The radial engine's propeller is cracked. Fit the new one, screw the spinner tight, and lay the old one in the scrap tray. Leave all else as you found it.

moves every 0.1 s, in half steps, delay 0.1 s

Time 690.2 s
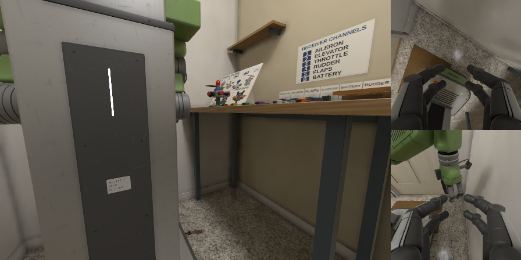C508 R397522477421547460454499589030t518477646i518523647m482523647r482477647e466504428 L366553456500600499558501581040t519528647i518472647m482472647r482528647e380512382

R497536497e506532505 L498538499e504530511
R498534499e505532507 L498534499e505528509
R498530499e505528507 L498528499e504524511
R497522497e507524508 L498522499e504518511
R497514497e507516508 L498516499e504510511
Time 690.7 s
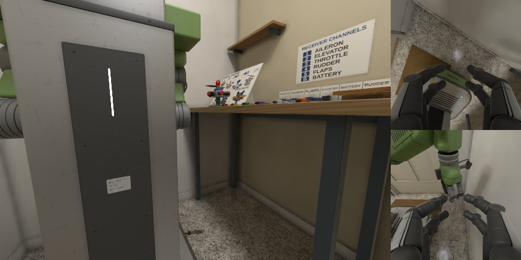C508 R397529477421547460454499589030t518477646i518523647m482523647r482477647e466511428 L366560456500600499558501581040t519528647i518472647m482472647r482528647e380519382

Re506504505
Re506498505 Le505496509
R498504496
hold
hold
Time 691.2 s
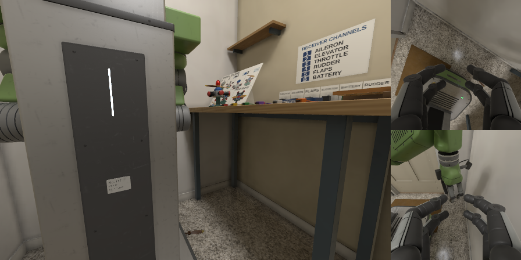C508 R397530477421547460454499589030t518477646i518523647m482523647r482477647e466514428 L366561456500600499558501581040t519528647i518472647m482472647r482528647e379521382

hold
R497506497e507502508 L498508496e505498509
R497514497e507508508 L498514496e505506509
R497522497e505518507 L498522499e505514509
R498530499e506524505 L498530499e505520509
R498538499e507528503 L498538499e505526507
R498544496e507530503 L498544499e505530507
